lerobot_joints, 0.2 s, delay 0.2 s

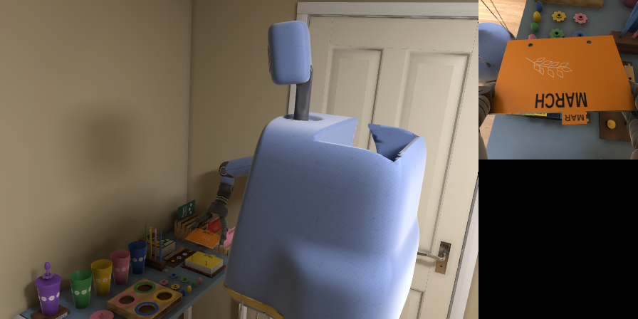R joints 59 64 -79 68 -71 33 88, 700 -562 136, -5 64 -77, 100 6 -1, 144, tips 0 -80 178, 15 81 176, -15 93 176. Torso joints 922. Base. Camera -346 992 1034, 48 -84 -26, -86 -51 6
{"j1.pos": 59.3, "j2.pos": 64.1, "j3.pos": -78.9, "j4.pos": 68.3, "j5.pos": -71.4, "j6.pos": 33.5, "j7.pos": 87.8, "grip.pos": 95, "thumb_x.pos": 0.0, "thumb_y.pos": -79.6, "thumb_z.pos": 177.6, "index_x.pos": 15.2, "index_y.pos": 80.7, "index_z.pos": 175.9, "middle_x.pos": -15.2, "middle_y.pos": 93.4, "middle_z.pos": 176.2, "t1.pos": 921.6, "forward.pos": 0.0, "left.pos": 0.0, "turn_left.pos": 0.0}

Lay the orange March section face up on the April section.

{"j1.pos": 54.7, "j2.pos": 61.2, "j3.pos": -80.0, "j4.pos": 63.1, "j5.pos": -68.4, "j6.pos": 39.8, "j7.pos": 91.5, "grip.pos": 85, "thumb_x.pos": 0.0, "thumb_y.pos": -66.5, "thumb_z.pos": 180.5, "index_x.pos": 15.2, "index_y.pos": 60.9, "index_z.pos": 179.9, "middle_x.pos": -15.2, "middle_y.pos": 93.7, "middle_z.pos": 176.5, "t1.pos": 921.1, "forward.pos": 0.0, "left.pos": 0.0, "turn_left.pos": 0.0}
